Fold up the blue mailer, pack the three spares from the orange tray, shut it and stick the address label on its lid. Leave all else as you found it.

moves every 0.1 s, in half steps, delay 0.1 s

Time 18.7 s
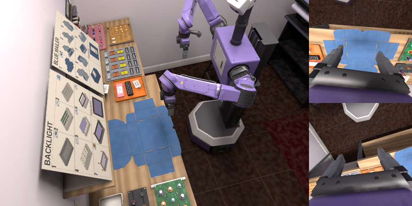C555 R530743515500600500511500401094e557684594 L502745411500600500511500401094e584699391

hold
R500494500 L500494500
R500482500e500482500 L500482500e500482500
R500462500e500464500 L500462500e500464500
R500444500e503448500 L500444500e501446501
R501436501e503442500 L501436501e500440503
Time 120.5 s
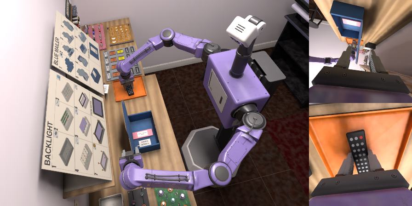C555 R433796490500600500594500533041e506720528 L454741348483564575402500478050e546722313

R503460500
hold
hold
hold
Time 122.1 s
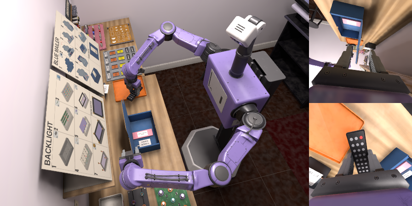C555 R451776457499600500577501436041e503703518 L454741348483564575402500478050e546722313

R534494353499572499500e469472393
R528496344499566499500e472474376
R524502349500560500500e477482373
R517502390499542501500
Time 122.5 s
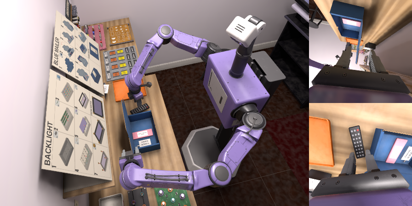C555 R456775433500600501546501411030e498699499 L454741348483564575402500478050e546722313

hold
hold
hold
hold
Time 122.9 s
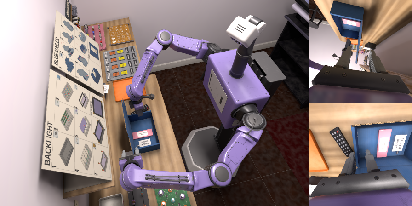C555 R458776423500600500533500405030e497698493 L454741348483564575402500478050e546722313

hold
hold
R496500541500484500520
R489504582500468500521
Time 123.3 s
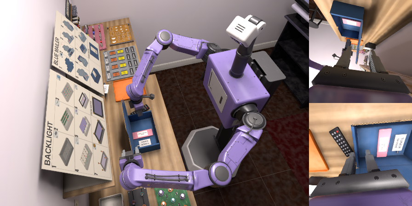C555 R458776422500600500533500406034e498698494 L454741347483564575402500478050e546722313

R484516612500458500500e511520593
R484536612500456500500e511534591
R492570579501468499500e503546559
R496592541e494550525
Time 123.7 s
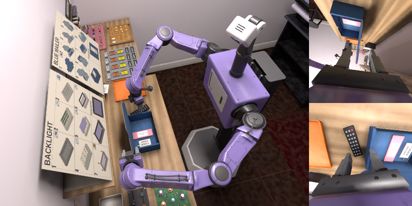C555 R455780440500600500554500416051e499703508 L454741348483564575402500478050e546722313

R500580514e492538503
hold
R500518500
hold
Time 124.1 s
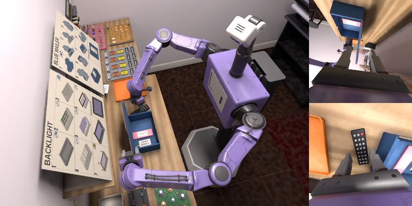C555 R455790442500600500557500418051e498707508 L454741347483564575402500478050e546722313

hold
hold
R501518499
R501536499499502501500
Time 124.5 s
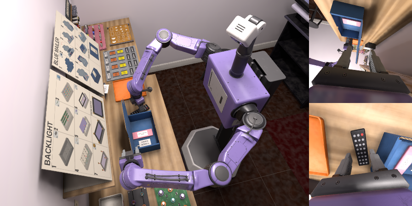C555 R455791442500600500557500418051e498708508 L454741348483564575402500478050e546722313

R501548499
R500548500
R500540500
R500528500
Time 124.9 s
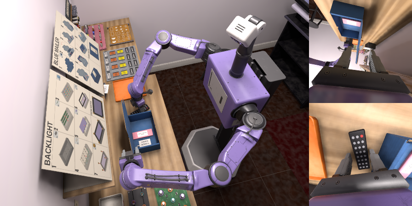C555 R455798442500600500556500417051e497711507 L454741348483564575402500478050e546722313

R500516500
R500510500500500500477
hold
R500504500
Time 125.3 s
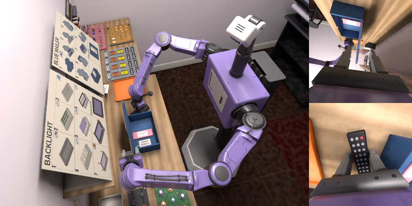C555 R455801442500600500556500417041e497712506 L454741348483564575402500478050e546722313

hold
R500502500
R501492501
R500478503
R500456503e506484511
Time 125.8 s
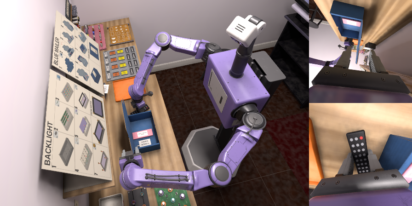C555 R455800442500600500556500417041e497711507 L454741348483564575402500478050e546722313

R500440503e508476514
R500450503e507482513
R501470501
R500488500
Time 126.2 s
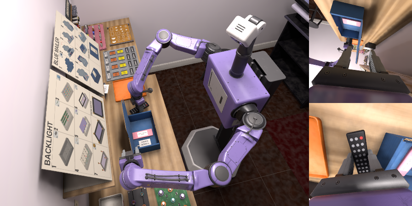C555 R455792442499600500556500417041e498708509 L454741348483564575402500478050e546722313

hold
hold
hold
R500486500500504500500
R500472500500508500500
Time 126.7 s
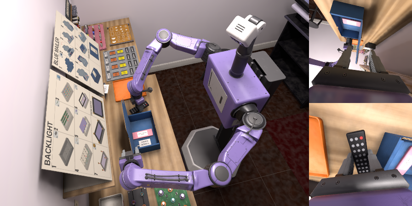C555 R455791442500600500556500417041e498708509 L454741348483564575402500478050e546722313

R500448500500514500500
R503432494500518500500
R506422472500526500500e506460483
R508426443499532499500e500462460
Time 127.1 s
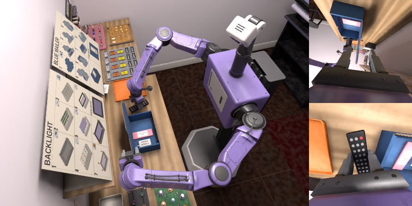C555 R455782441499600500547500412041e499702509 L454741348483564575402500478050e546722313

R511446412500534500500e492472432
R513470394500532500500
R516496385500530500500
R516518388500528500500
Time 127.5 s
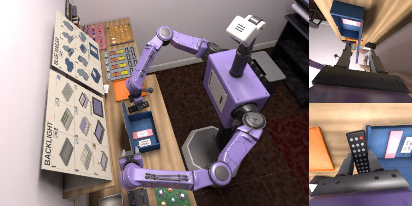C555 R457775426500600500531500405041e498698496 L454741348483564575402500478050e546722313

R511552412500520500500e489524418
R506582443499512501500e486544441
R500606472e484558465
R494610489e486562475
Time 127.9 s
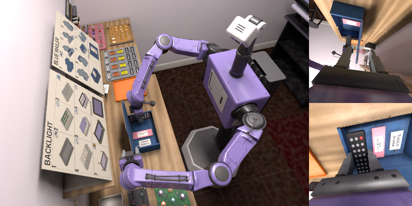C555 R459784415500600501522501402041e496703484 L454741347483564575402500478050e546722313

R494596497
R496574499
R497546500
R499524501500500500510
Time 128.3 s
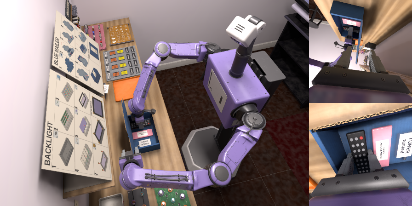C555 R458799414500600500521500402041e494711481 L454741348483564575402500478050e546722313

R499510501500500500507
hold
hold
hold
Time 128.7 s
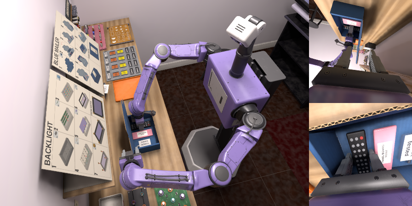C555 R458801414500600500521500402048e494711481 L454741348483564575402500478050e546722313

hold
R501444501 L500506508
R504390501e508444520 L497514517
R504348499499496501500e516424530 L496520524
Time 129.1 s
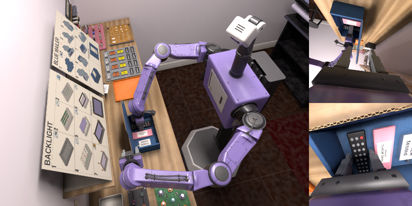C555 R458794414500600500521500402048e495707482 L454742349483564575402500478050e546723313

R510340496496490501492e518426530 L494520525
R511358489489468506500e517440537 L494520525
R510380484482446510492e513462549 L494520525
R511398480476428513500e508482557 L494522525
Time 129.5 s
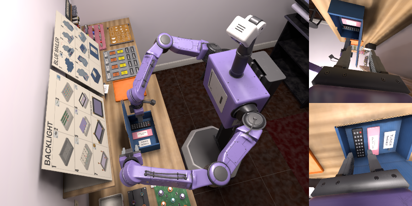C555 R459771412497600494535496406032e498697488 L453745353483564575402500478050e545724313

R511406477473420516493e506496557 L493522527
R511408475472418517500e504504552 L493522527
R513410473472418517492e501514547 L494522525
R510410470472418517500 L494522525
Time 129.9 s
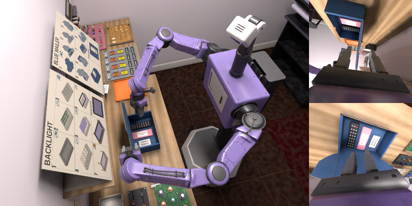C555 R461754408495597475577488437017e498697497 L452749357483564575402500478050e544726314

R508412466472418517494 L494522525
R500410455473420524500 L494522525
R492410441473422533497 L494522525
R483408421472426540500e492514469 L494522525
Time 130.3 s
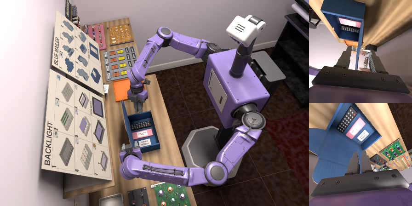C555 R461741401497592461596491473006e498699499 L451753361483564575402500478050e544727315

R476410408472428545494e489518452 L494520525
R465414402470432547500e487522436 L494520525
R451426408470436547500 L494522525
R415458421479454538500 L494522525
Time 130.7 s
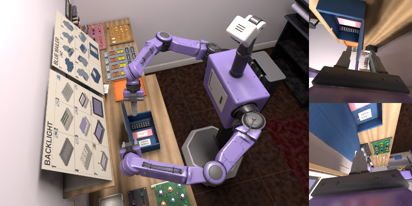C555 R456727386494583445598515512000e496702490 L450756365483564575402500478050e543729316

R388488436487476527500 L494520523
R405508459493492516500 L496514516
R442510479 L497508508
hold
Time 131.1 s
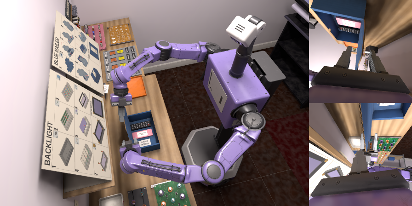C555 R441726378492579439594527522000e496704476 L449759368483564575402500478050e542730317

hold
hold
hold
R501524499 L500502500501498499460
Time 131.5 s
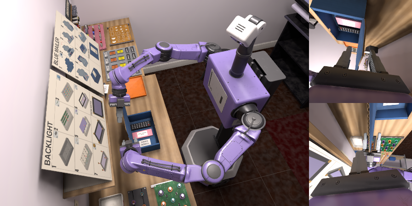C555 R441726378491578439594528521000e496705475 L449759368483564575402500478050e542730317

R506542500501500499500e493524513 L501502501501498499460
R514548503501500496500 L501502501500498500460
R524536507503500492500 L500500503500500500480
R542526511504500482500
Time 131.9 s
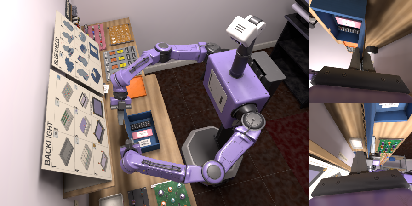C555 R443732378492579439594526521000e495708478 L449759369482564575403500477008e542730317

R558522513507500473500 L500500500
R562530514507500467500
R559544514508498466500
R548562511507498470500e493534510
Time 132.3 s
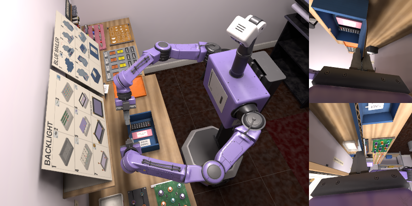C555 R452735381504581442597510522000e495709481 L450759369483564575402499478007e542730317

R534574508506498477500e493536510
R520572506e494534511
R511562503504500493500e497528508
R506548503
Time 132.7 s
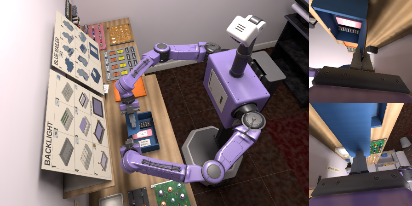C555 R457746382513581443598500522000e494714483 L450759369483564575403500478007e542730317

R501542501
R500532500
R500520500
R504494501
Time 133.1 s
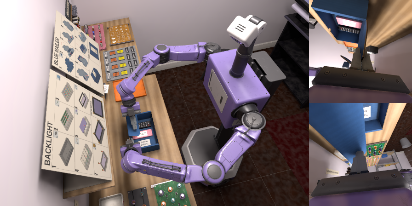C555 R457749382513582444598500522000e494716483 L450759369483564575403500478007e542730317

R507468501
R506442500
R500422500 L500500500
R489412497
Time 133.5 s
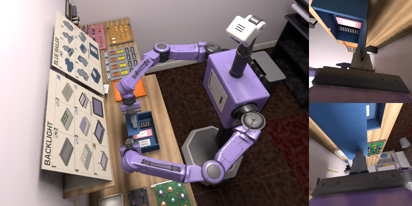C555 R458740382513582444598500522000e494711483 L449759369483564575403500477007e542730317

R482412496e510464465
R484436496
hold
hold
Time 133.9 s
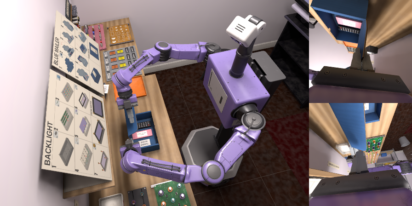C555 R455731381513582445597499522000e496707478 L449759369483564575403500477007e542730317

hold
R500498500
hold
R492500525
R479500572
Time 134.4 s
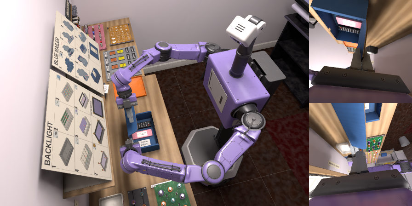C555 R455731382513582444597500522000e495706478 L449759369483564575403500477007e542730317

R465500617
R458500647e497514605
R455502656e506520607 L499500501500500500518
R455506656e510522600 L500498500
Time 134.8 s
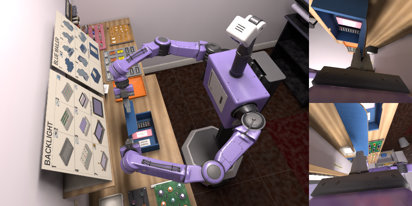C555 R448731405513582444598500522000e495708494 L449759369483564575403500477024e542730317

R453514651497500500520 L501500493497500500500
R450530646492500497500 L504506484493500499500
R448546640487502496525 L506510477492502497500
R446558636483502494500e517550568 L504512473489502497500
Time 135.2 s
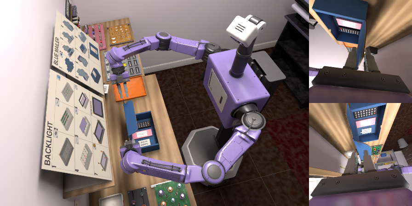C555 R440735429513579440598500521040e497712509 L450760366484567573403500478025e542729317

R453578606484504496500 L503512472489502497500
R470604555489502497500 L504512470487502496500
R490622499493502499490 L506514472487502496500
R506630449 L507514470489502497500e497500500
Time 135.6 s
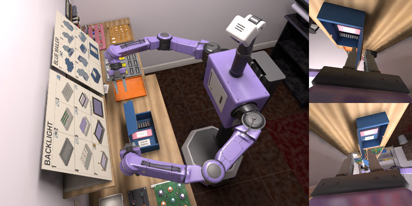C555 R435752437514574434598499520030e499721515 L451762362486572568402501479025e542728317

R511608435 L504512473490502499500
R510568451
hold
R503508494
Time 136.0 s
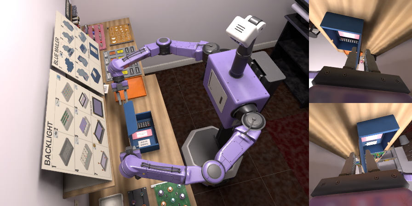C555 R436763430514574434598499520030e498727513 L451763359487574566402500479025e542728317

hold
hold
hold
hold
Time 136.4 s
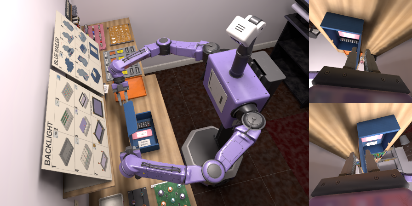C555 R436763430514574434598499520030e498727513 L451763359487574566402500480025e542728317

R500500500500500500470 L500500503500500500475
R499500499
hold
R500500497500502500500 L501502501500496500500
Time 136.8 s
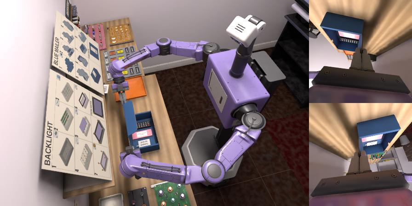C555 R436763430514574434598499520006e498727513 L451763359487574566402500479006e542728317

R506500500500514500500 L506500503500484500500
R511498500500530500500 L510500504500470500500
R516498501500542500500e528502559 L514498506500458500500
R518498501500548500500 L517498506500452500500e559498452
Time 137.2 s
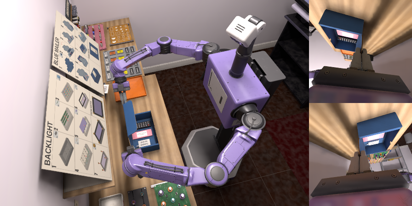C555 R437763430505574433600499507006e501727518 L452763360478574563406500467006e547728312

R518498499500550500500 L517500508500450500500e557500458
R518500499500550500500 L516500510500450500500e550498465
R518498496500550500500 L514498511500450500500
R518498493500550500500 L516498513500450500500
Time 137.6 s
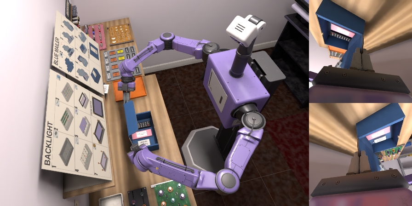C555 R440763430484574435597499476006e505726527 L455763361459574553421501439006e556727305

R518498493500548500500 L514500514500452500500
R517498492500548500500 L513498516500452500500
R516500490500548500500 L510500516500452500500
R517500489500550500500 L510500516500450500500
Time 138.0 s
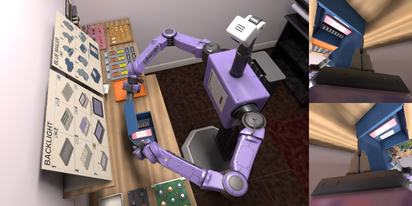C555 R443763429467574442587499450006e508723531 L457763363446574540441500419006e561724302

R516500487500550500500e499484501 L508500517500450500500e501486499
R516498487501550501500 L508498517500450500500e493488501
R513498484501550501500 L507498518500450500500e484490507
R511498486500550500500 L506498517500450500500e477490511
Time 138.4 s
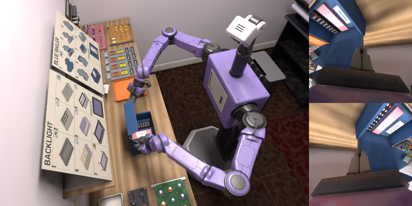C555 R445763427454575452572500430006e507720530 L458763365438574525463501407006e561722302

R510498484500550500500 L503498517499450501500
R510498484500550500500 L501498518499450501500
R507498484501550501500 L501500518499450501500
R507498484501550501500 L500498517500450500500
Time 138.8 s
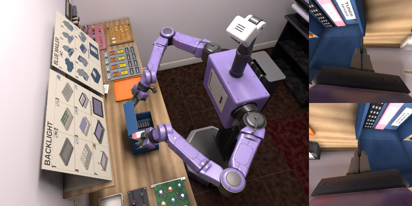C555 R447763425442575467550500413006e503718524 L459763368434574507490500400006e556720305

R506498483500550503500 L497498517500450500500
R506498483499550501500 L497498517500450500500e446492540
R503498483499550501500e472486429 L496498518499450501500e446490545
R503498483500548503500e476486431 L497500517497454503500
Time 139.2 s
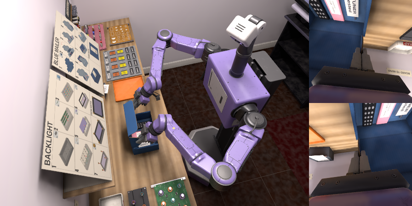C555 R448763422435574486520499402006e499714514 L459763371435575486521501402006e547718311

R510504490497534514500e484500451 L504506513496466513500
R517508497496520527500e493508482 L514510508493480527500
R525514503493508538500 L524516507492492537500
R528518506492502542500 L528518506492498542500
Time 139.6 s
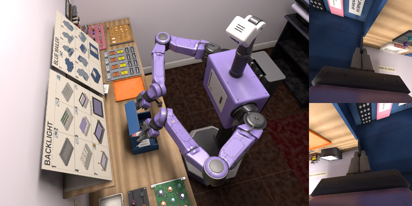C555 R450765421425566493508498400006e497715508 L461765373429566477532502405006e544719314

R528522506492500545500 L528522506490500544500
R527524504492500545500 L525524506490500544500
R525526503492500545500 L524528504490500544500
R524528504492498545500 L524528504490500544500
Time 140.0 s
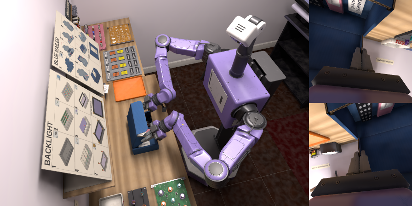C555 R455768422411544490509495401006e497720508 L465768374415545474532505405006e545724313

R523530506493496544500 L523530503487504544500
R521530507496492544500 L521532501484508544500
R518532507500486545500 L520532500480514542500
R514530508504484544500 L517532497479516538500e483496517
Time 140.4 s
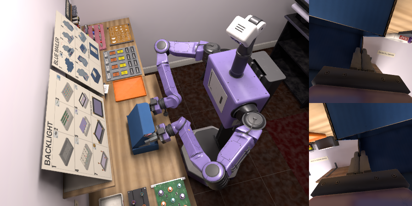C555 R458773423403520485514495401006e496727506 L468773374405520475527505404006e545731314

R511522506503488531500 L511524497484512527500e476474518
R507512504
hold
R500500500501498501500
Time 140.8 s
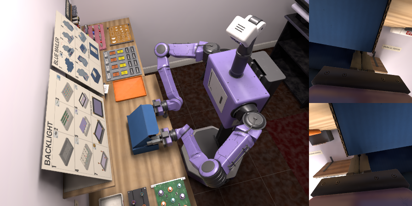C555 R459776424402507480520499402006e496730506 L470776374402507479521502402006e543728316

hold
hold
R500500500
R500500500500500500514
hold
